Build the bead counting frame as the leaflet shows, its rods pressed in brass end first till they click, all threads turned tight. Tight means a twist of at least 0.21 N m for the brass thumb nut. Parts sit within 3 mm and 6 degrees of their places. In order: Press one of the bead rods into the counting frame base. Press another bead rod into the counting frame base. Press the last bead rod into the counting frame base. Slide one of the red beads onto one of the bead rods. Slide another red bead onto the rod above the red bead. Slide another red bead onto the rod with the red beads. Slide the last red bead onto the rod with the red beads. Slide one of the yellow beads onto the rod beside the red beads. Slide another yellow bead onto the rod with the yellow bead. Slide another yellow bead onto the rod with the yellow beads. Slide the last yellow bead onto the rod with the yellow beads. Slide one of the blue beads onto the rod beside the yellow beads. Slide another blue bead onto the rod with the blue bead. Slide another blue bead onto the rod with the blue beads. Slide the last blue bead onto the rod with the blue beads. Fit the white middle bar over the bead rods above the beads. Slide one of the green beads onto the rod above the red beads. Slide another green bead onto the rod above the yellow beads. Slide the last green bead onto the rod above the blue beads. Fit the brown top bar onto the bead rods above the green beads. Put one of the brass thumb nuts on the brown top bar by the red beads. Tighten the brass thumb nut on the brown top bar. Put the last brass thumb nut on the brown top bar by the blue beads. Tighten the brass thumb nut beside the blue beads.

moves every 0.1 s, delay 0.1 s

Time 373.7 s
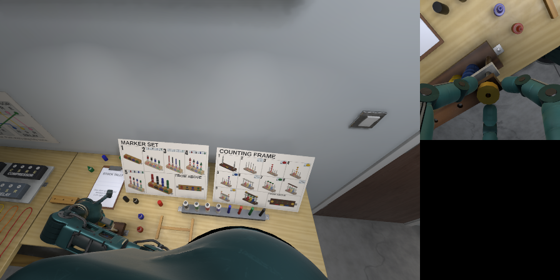C552 R395691293501600500543499410035t500474652i522513652m478513652e464641255 E525552

R500500501500471501500t500505500m503498500
Rt500505500i496498500
Rt500504500i496498500m503498500
R500501500499507500500t500500499m503498500
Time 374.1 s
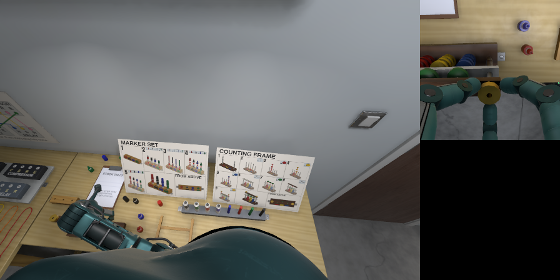C552 R395691293500600501580500440029t500478653i519511652m480512652e469643256 E525552

R501501499499528500500t500504498i496498498m504498498
R501500499500549500500t500510496i489494494m510494495
R500500499501557500500t500517493i483490490m517490491
R500500499501559499500t500522489i478487486m522487486
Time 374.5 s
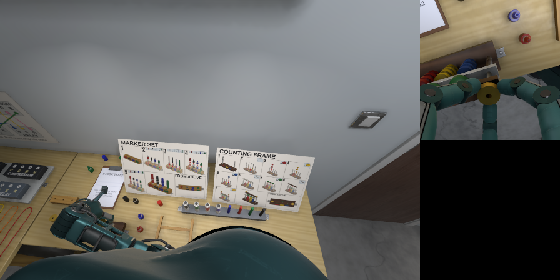C552 R395691293500600499542500409022t500479652i516509651m483510651e463640255 E525552

R501499499500559499500m520488487
R501499500500559500500t500519491i480488488m518489489
R501499499500558499500t500517491i481488488m517490489
R501499499500558499500t500517492m517490490
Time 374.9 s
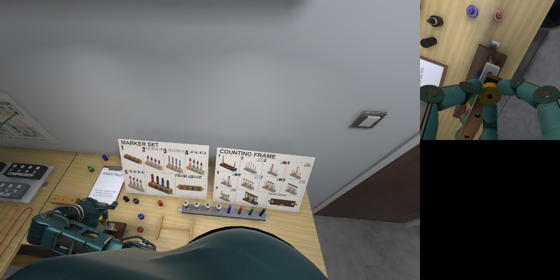C552 R395691294499600500467500406021t500481652i516509651m484509650e453633256 E525552

R501499499500556500500i481489489
R501499499500550500500t500513494i486491492m513492493
R502498499499531499500t500504498i495497498m505497498
Rt500499500i501500500m499500500
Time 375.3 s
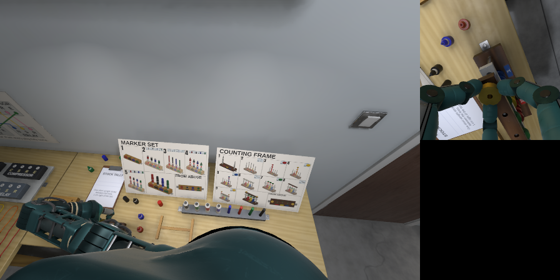C552 R395691293500600501406500465021t500480652i516509651m484509651e438614265 E525552

R501499499t500499500
R501499499500500500500t500498500i501501500m499500500
Rt500498500i502501500m499500500
Rt500497500i503502500m499501499
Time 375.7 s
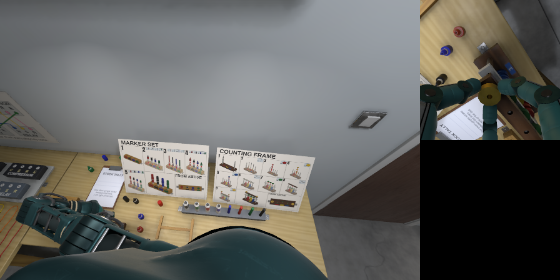C552 R395691293500600500405500469026t500478652i517510651m481511652e437613266 E525552

hold
R500500501500490500500
R500500500500470500500
R500500499500455501500t500499500i501501501m499501501
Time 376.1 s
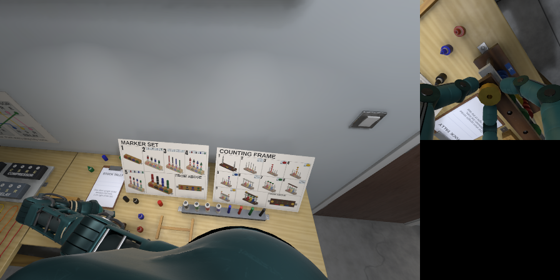C552 R395691294500600500409500458031t500475652i520512651m480511651e440618263 E525552

R501500499500447501500i502501501m498501501
R501500500500443500500t500498500m497502501
R501500500501442500500i502501500m498501501
R500500500501442500500m498501501
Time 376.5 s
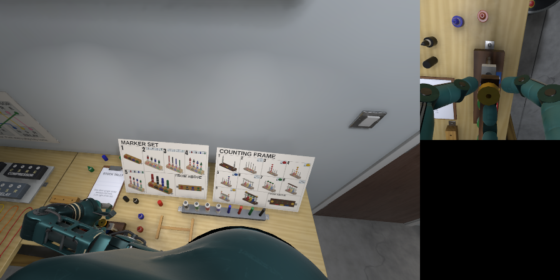C552 R395691294500600499467499406034t500474652i522513652m478513652e454634256 E525552

R501501500500442500500
R501501500500442500500
R501500500500442501500
R500500500500447501500t500503500i498499500m503498500
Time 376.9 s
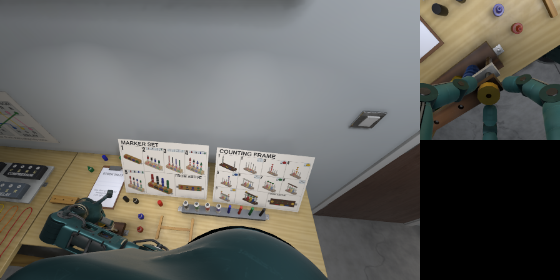C552 R395691293501600500551499414037t500473652i523513652m477513652e466642255 E525552

R500500501500468501500t500504500i496498500m504498500
Rt500504500m504498500
Rt500504500i496498500m504498500
R500500500500506500500t500501500i499500500m501499500
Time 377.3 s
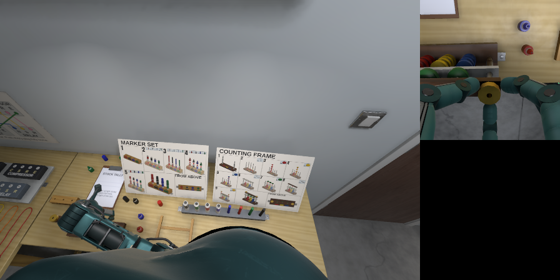C552 R395691293500600500580500440030t500477652i520512652m480511652e469643256 E525552

R501500499500527500500t500508497i489494495m511494495
R501500499499547500500t500516493i481489489m520489489
R500500499500556500500t500516493i482489490m519489489
R499500500500559499500t500518492i482490490m519489489
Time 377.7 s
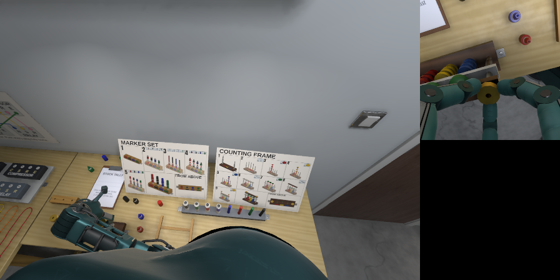C552 R395691293500600499553500415021t500479652i516509651m485509651e466642255 E525552

R500499500500559499500t500519491i481489489m520488488
R500499501501558500500
R500499501501558500500t500517491i482489489m519488488
R501499501500558500500t500516492i483490490m518489489
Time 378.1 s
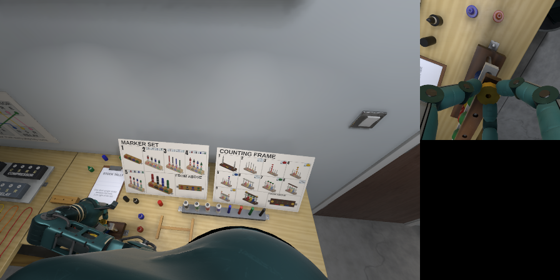C552 R395691293500600500459500409020t500480652i515509651m485509651e449630258 E525552

R501499501499556500500i484490491m517489490
R502499501499552499500t500512494i487492493m514491492
R502499501500533499500t500505498i495497498m505497498
R503499500500513500500t500499500i500500499m499500500
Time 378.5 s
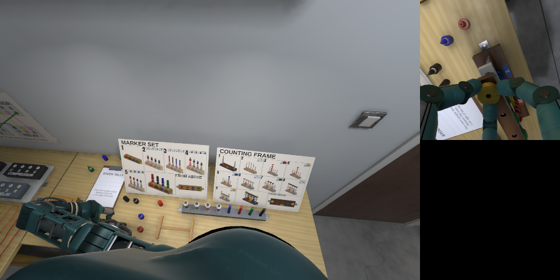C552 R395691294500600500409500458021t500480652i515509651m485509651e440617264 E525552

Rt500499500i501500500
R502500500499498500500t500498500i501500500m499501500
R501500501499481500500t500497500i501501500m499500499
R500501500499462500500t500496500i502501499m499501499
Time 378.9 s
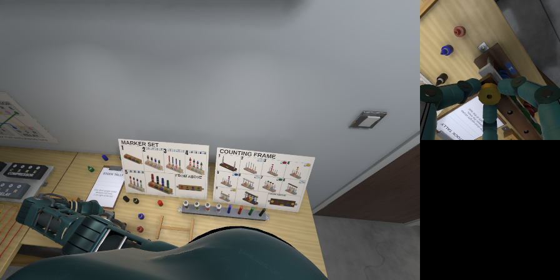C552 R395691294501600500406501465026t500478652i518510652m481511652e439616264 E525552

R500501499499451501500t500498500i502501499
R499500498500445501500
R501500499501443500500t500499500i502501501m498501500
R501500499501442500500i502501501m497502500
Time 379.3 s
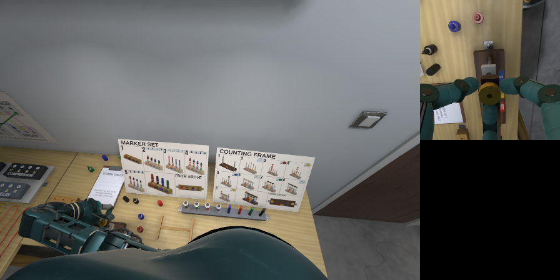C552 R395691293500600499455500411031t500475652i520512651m480511651e452632257 E525552

R500500500500441500500i502501501m497502501
R500501501500441500500i502501501
R501501501500442501500t500499501
R501500500499442501500
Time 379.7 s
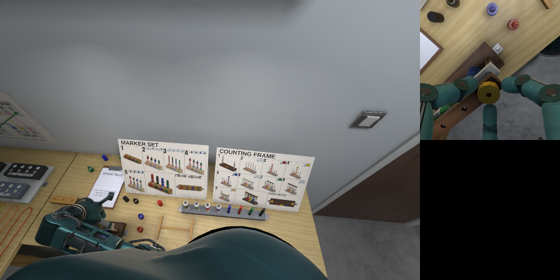C552 R395691293501600500530500405035t500474652i522513652m477513652e462639255 E525552

R500500500500455501500t500504500i496498500m504498500
R500500501500478501500t500506500
Ri496498500m504498500
Rt500501500i499500500m501500500
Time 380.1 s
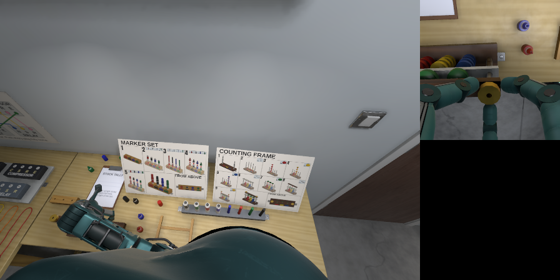C552 R395691294500600501580500440030t500477652i520512652m480512652e469643256 E525552

R500500499500513500500t500506497i492495496m508495496
R501500499500536500500t500515493i482490491m518490491
R500500499500553500500t500521489i476486485m525486485
R500500500500558500500
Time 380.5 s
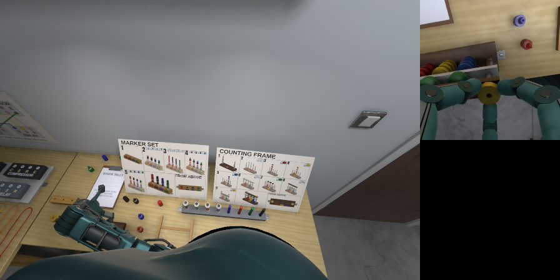C552 R395691293500600500564500423022t500479652i516509651m483510651e467642255 E525552

R500499500500559500500i479488487m522487487
R501499500500559500500t500519490m521487487
R501499500500558500500
R501499500500558499500
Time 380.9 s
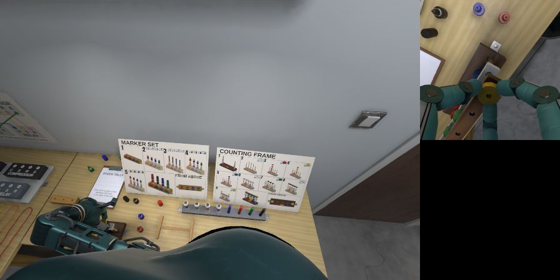C552 R396691294499600499481499402021t500480651i515509651m484509651e455635256 E525552

R501499500500557499500
R501499500500555499500
R502499500500545499500t500511495i487492493m513492493
R502498499500525500500t500502499i498499499m502499499
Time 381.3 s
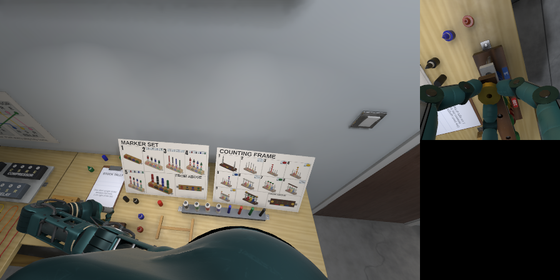C552 R395691294500600500414500449021t500480651i515509651m484509651e441619263 E525552

Rt500499500i501500500m499500500
R502499499t500499500m499501500
Rt500498500i501501500m499500500
Rt500497500i502501500m499500500
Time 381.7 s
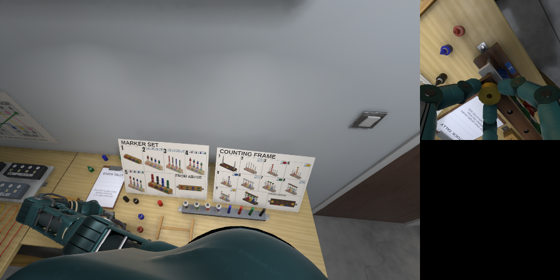C552 R395691293500600500405500469025t500479652i517510651m481511652e438614265 E525552

Rm499500499
R500500501500499500500
R500500500500485500500
R500500500500465500500i501501500
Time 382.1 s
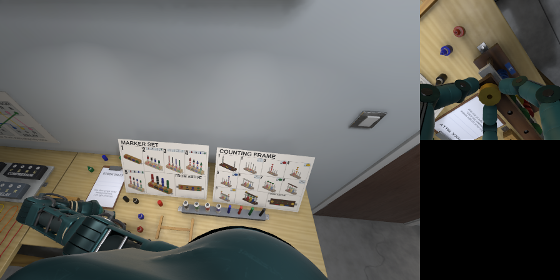C552 R396691293500600500405500468029t500476652i519511651m480512651e438614265 E525552

R500500499500451500500t500499500i503502500m498501500
R500500499500445500500t500498501i503502501m498501501
R501500499500443500500i503502501m498501501
R501500500501442500500m498501501
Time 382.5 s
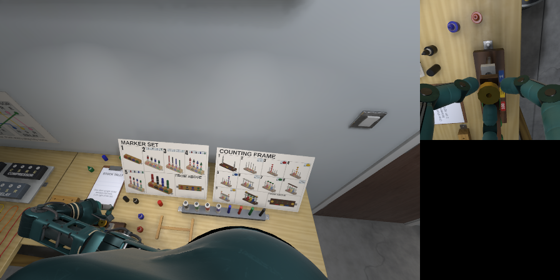C552 R395691294500600499444499417033t500475652i521512651m479512651e448628259 E525552

R501501500501441500500t500499500
R501501500500441500500
R501500500500442500500
R501500500500442501500
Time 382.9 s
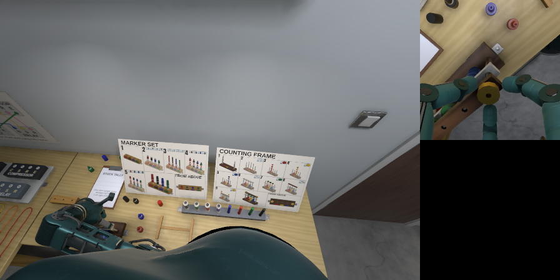C552 R395691293501600500528499404036t500473653i523513652m477513652e462639255 E525552

R500500501500453501500t500505500i496498500m504498500
R500500501500476501500
Rt500505500i496498500m504498500
Rt500502500i499499500
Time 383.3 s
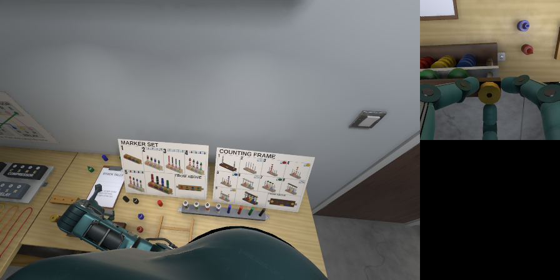C552 R395691293500600501580500440030t500477653i520512652m479512652e469643256 E525552

R500500500499511500500t500506498i493496497m507496497
R501500499499534500500t500514493i483490491m517490491
R501500499500551499500t500519491i478488487m521488487
R500500499500558499500t500517491i481489488m519489488
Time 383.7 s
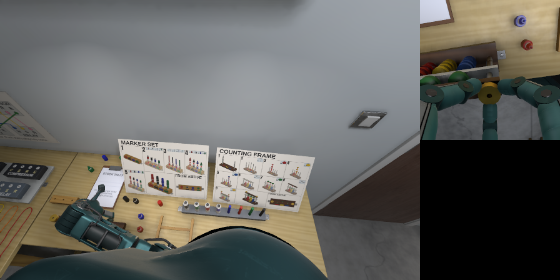C552 R396691293500600499557500418021t500480652i516509651m484509651e465641255 E525552

R500499499501559500500
R500499499501559500500
R500499499500559500500t500517491i481489488m520488487
R499499499500559499500
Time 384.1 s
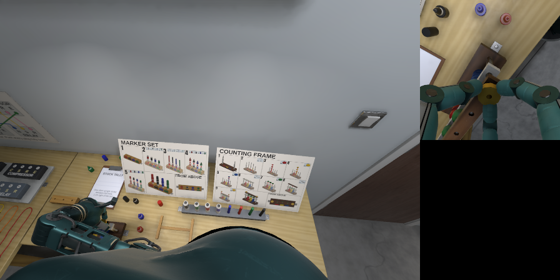C552 R395691294499600500484500401021t500481651i515509651m484509651e456635256 E525552

R500499500500557499500i480488487m521487486
R500499500500555499500t500518491
R500498500500547499500t500512494i486492492m515491492
R501498500500527499500t500503499i497498499m504498499
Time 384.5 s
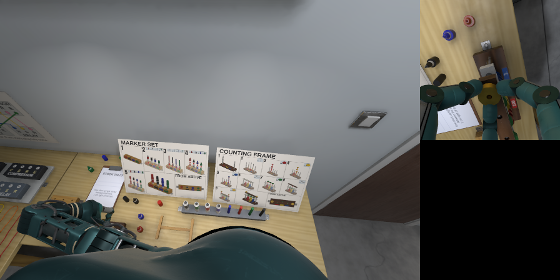C552 R395691294500600501411500455020t500481651i515509651m484509651e439616264 E525552

Rt500499500i501500500m499500500
R501499500499501500500t500499500i501501500
R501499500499494500500t500498500i501501500m499501500
R500500500500476500500t500498500i502501500m499501500
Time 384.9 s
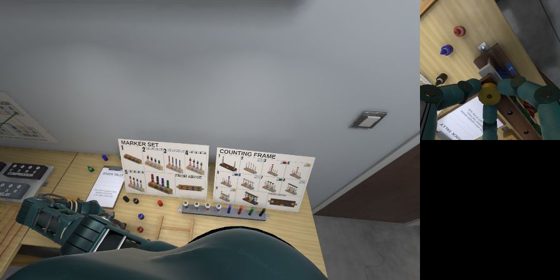C552 R395691293500600500405500469025t500479652i517510651m482510651e437613265 E525552

R500500500500459500500t500497499m498501499
R500500499500449500500
R501500499500444500500t500499500i502501500m499501500
R502500499500442500500t500498501i503502500m498501501
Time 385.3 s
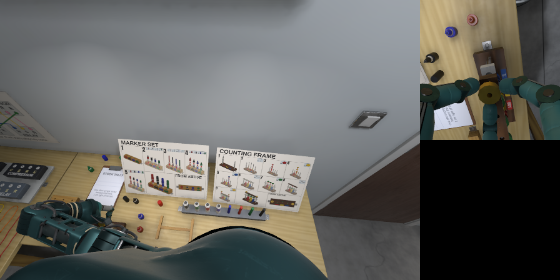C552 R395691293500600499434500425029t500476651i519511651m480511651e446625260 E525552

R501500500500442500500i503502501m498501501
R501501500500442501500t500498501m498501501
R501501500500442501500i502501501m498501501
R501500500500442500500
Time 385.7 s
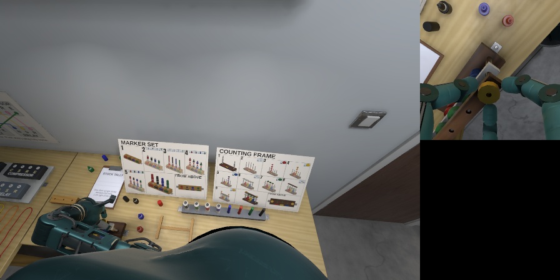C552 R395691293501600499514499401034t500474652i522513652m478512652e460638255 E525552

R500500501500443500500t500501500i499500500m501500500
R500500501500462501500t500505500i496498500m504498500
R500500501500485501500
Rt500505500i496498500m504498500
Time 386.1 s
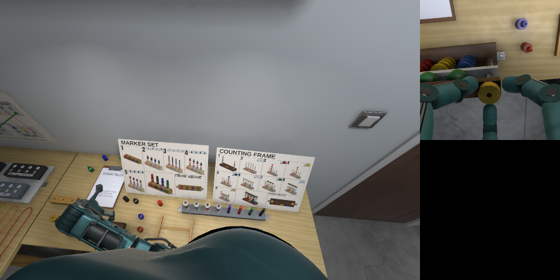C552 R395691294501600501578500438033t500475652i522512652m478512652e468643256 E525552

R500500499499501500500t500502499i498499499m502499499
R501500499499519500500t500510496i488493494m512493494
R501500499500543500500t500516492i480488488m520489488
R500500499501556500500t500515493i483490491m517490491
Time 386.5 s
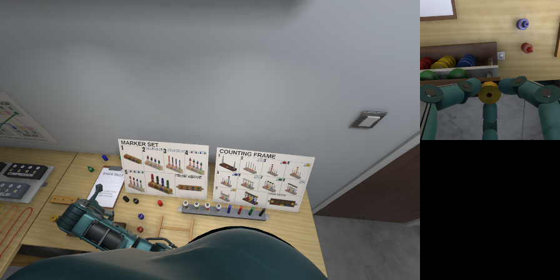C552 R396691293500600499566499425022t500480652i516509651m484509651e466642255 E525552

R500500500501558500500t500517492i483490490m518490490
R500500500500559500500t500519490i481489488m520488488
R500499500500559500500t500521489i479487486m522487486
R500499500500558500500i479487487
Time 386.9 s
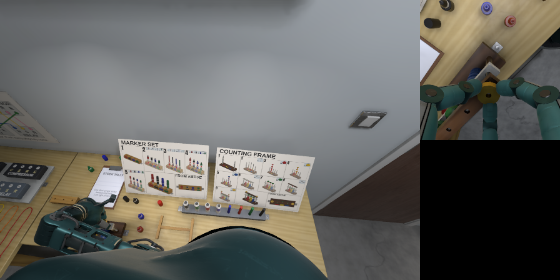C552 R395691294500600500497500400020t500480652i515509650m485509650e458637256 E525552

R501499500500558499500
R501499500500556499500m521487486
R501499500500554500500t500519490i480488488m520487487
R502499500500540500500t500510496i490494495m510494495
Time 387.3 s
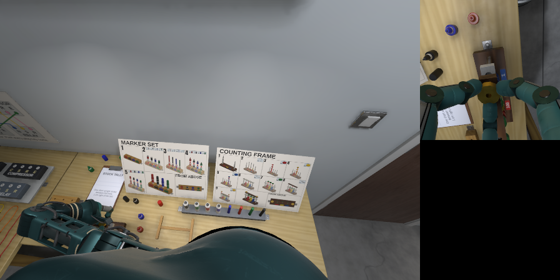C552 R395691293500600500422500437020t500480651i515509650m485509650e443622261 E525552

R502499500500518499500t500499500i499500500m501500500
Ri501500500m499500500
Rt500498500i501501500m499501500
Rt500498499i501501499m499501499
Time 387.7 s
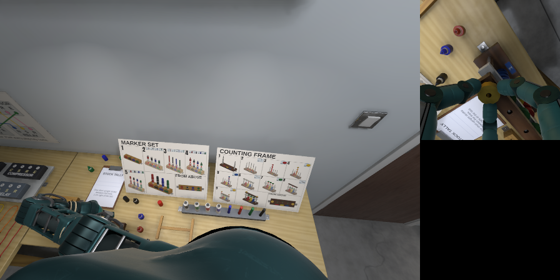C552 R395691293501600501405501469024t500478652i517510651m482510651e437613265 E525552

Rt500497500i502501499m499501499
Rt500498500
R500500501499487501500
R500500500499466501500
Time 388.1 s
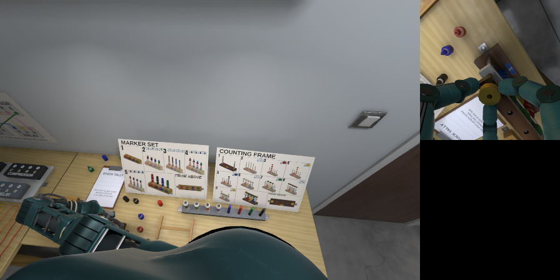C552 R395691293501600500405501469029t500476652i518511650m480511651e437613265 E525552

R501500499500452500500
R500500499501446500500
R500500499501443500500t500499500i502501501m498501501
R501500499500442500500t500498501i503502502m497502502
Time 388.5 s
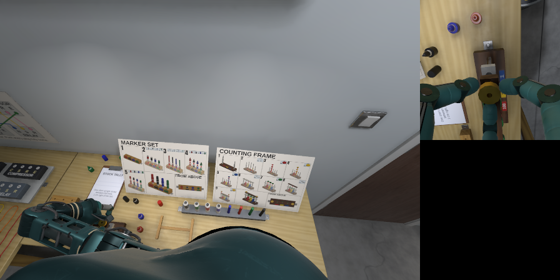C552 R395691294500600499442500419029t500476652i519511650m481511651e447628259 E525552

R501501500500442500500
R501501501500442500500i503501501m498501501
R501500500500441500500t500499500
R501500500500441501500
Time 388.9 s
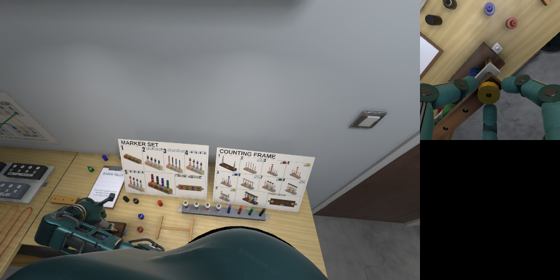C552 R395691293501600500525499403035t500474652i522513652m478513652e461639255 E525552

R500500500500451501500t500505500i496498500m504498500
R500500501500474501500t500505500
Rt500505500m505497500
R500501500499499500500t500501499m502499499
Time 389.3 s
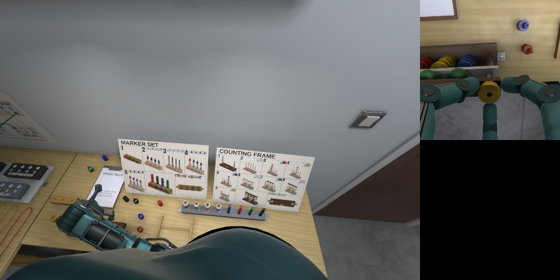C552 R395691294500600501579500439030t500477652i520512652m480512653e468643256 E525552

R500500499499509500500t500509496i490494495m511494494
R501500499500531500500t500512495i486492493m515491492
R501500499500550500500t500510496i489494494m512493494
R500500500500558500500t500514494i486492492m515491492
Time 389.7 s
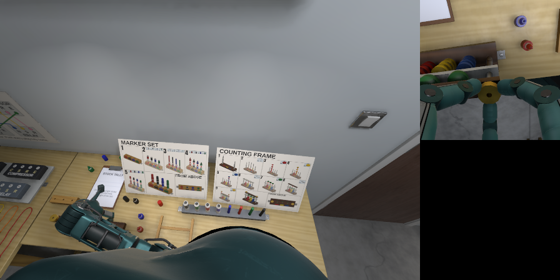C552 R395691293500600500566500425022t500479652i516509651m484509651e467642255 E525552

R501499500500559500500t500516492i484490490m517490490
R501499500501559499500t500517491i481489488m520488488
R501499500500558499500t500519490i479488487m522487486
R501499499500558500500t500520489i477486485m524486484
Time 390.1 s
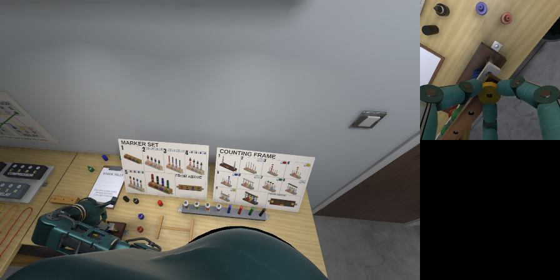C552 R395691294500600500485500401021t500481651i516509650m484509651e456635256 E525552

R501499499500557500500m524486484
R501499499500555499500
R501498499500549499500t500515493i483490490m518489490
R502498499500529499500t500504499i495497498m505497498
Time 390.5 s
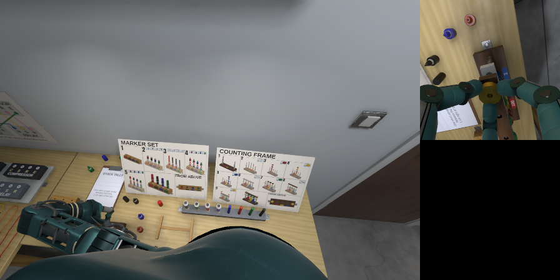C552 R395691293499600500416500445020t500481651i516509650m484509651e442620262 E525552

Rt500499500i501500500m499500500
R502499499499501500500t500499500
R501499499499496500500t500498499i501501499m499501499
R500500500500478500500t500498499i502501499m499500499
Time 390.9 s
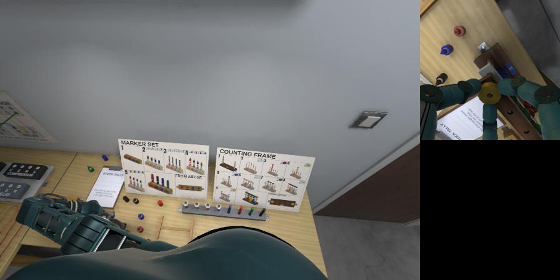C552 R396691293500600500405500468025t500479651i517510651m481511652e437613265 E525552

R500500500500460501500t500498500i502501500
R501501499500449500500
R501500499500444500500i502501501m498501501
R501500500501443500500t500498501i503502501m497502501
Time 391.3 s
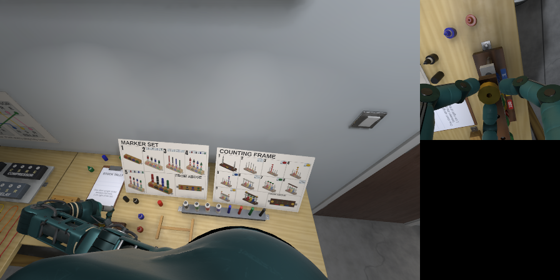C552 R395691293500600499432500426028t500477651i519511650m481511651e445625260 E525552

R501500500501442501500t500498501
R501500500500442500500t500498501i502501501m498501501
R501500501500442500500t500498500i502501501
R500501501500442500500m499501500
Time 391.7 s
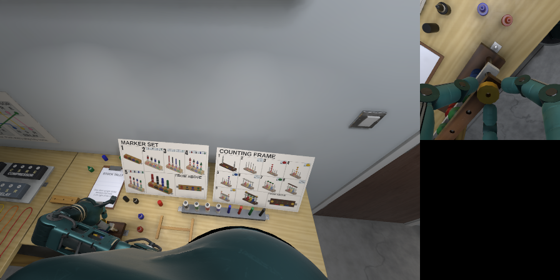C552 R395691293501600500523499403034t500475652i522513652m478513652e462640255 E525552

R500501500500442501500t500501500i500500501m501500500
R500500500500459501500t500504500i497498500m504498500
R501499501500483501500i496498500
Rt500504500i496497500m504498500
